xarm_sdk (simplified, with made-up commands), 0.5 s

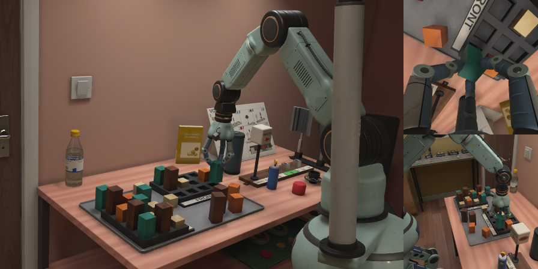R 474 -216 117, 0 1 -100, 99 -15 0, 32, tips 0 -21 145, 23 12 146, -22 12 146. Base. Camera -327 1061 646, 55 -79 -28, -80 -59 11
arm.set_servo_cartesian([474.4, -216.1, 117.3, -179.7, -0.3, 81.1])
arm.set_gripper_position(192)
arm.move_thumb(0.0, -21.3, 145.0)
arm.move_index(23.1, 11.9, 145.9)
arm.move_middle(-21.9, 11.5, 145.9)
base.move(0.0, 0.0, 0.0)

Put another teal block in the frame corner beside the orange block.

arm.set_servo_cartesian([478.1, -218.7, 110.0, -180.2, -0.1, 80.1])
arm.set_gripper_position(103)
arm.move_thumb(0.0, -13.5, 141.7)
arm.move_index(6.1, 5.0, 138.9)
arm.move_middle(-5.5, 4.3, 138.0)
base.move(0.1, 0.0, 0.0)
